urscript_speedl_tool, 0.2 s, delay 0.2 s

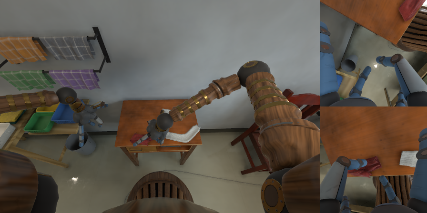R -46 797 342, -24 95 19, 52 29 -81, 61, tips 0 -41 179, 146 0 158, 0 40 179, -144 0 160. L -418 728 378, 8 100 -2, 96 -8 -27, 28, tips 0 24 179, 146 0 157, 0 -24 179, -144 0 160. Base. Head 0 54. Camera 862, 0 81 58, 100 0 0

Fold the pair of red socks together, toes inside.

speedl(in_tool([0.004, -0.009, 0.011, -0.25, 0.17, 0.35]), a=5) # right
rq_move(175) # right
set_thumb([0.000, 0.000, 0.000]) # right
set_index([0.000, 0.000, 0.000]) # right
set_middle([0.000, 0.000, 0.000]) # right
set_ring([0.000, 0.000, 0.000]) # right
speedl(in_tool([0.000, 0.000, 0.000, 0.00, 0.00, 0.00]), a=5) # left
rq_move(218) # left
set_thumb([0.000, 0.000, 0.000]) # left
set_index([0.000, 0.000, 0.000]) # left
set_middle([0.000, 0.000, 0.000]) # left
set_ring([0.000, 0.000, 0.000]) # left
set_base([0.000, 0.000, 0.00])
set_head([0.00, 0.00])
